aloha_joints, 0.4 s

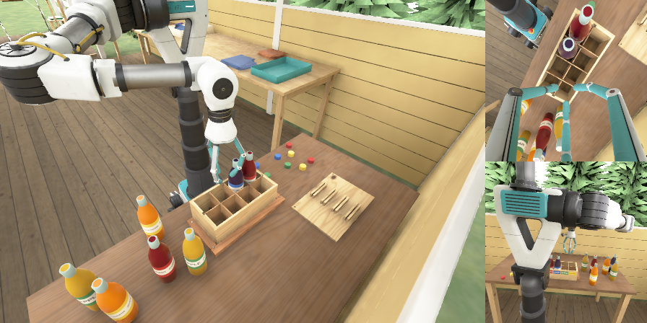R joints 79 42 -92 119 78 -86 70, 497 -110 233, 0 0 -100, 99 13 0, 37, tips 0 -25 199, 21 12 200, -21 12 200. Torso joints 487. Base. Camera 937 -350 721, -62 44 -66, 57 82 2
[1.383, 0.726, -1.605, 2.076, 1.367, -1.499, 1.227, 0.21, 0.000, -0.025, 0.199, 0.021, 0.012, 0.200, -0.021, 0.012, 0.200, 0.487, 0.000, 0.000, 0.000]

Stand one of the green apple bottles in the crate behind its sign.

[1.398, 0.844, -1.585, 1.883, 1.410, -1.468, 0.916, 0.21, 0.000, -0.025, 0.199, 0.021, 0.012, 0.199, -0.021, 0.012, 0.200, 0.487, 0.000, 0.000, 0.000]
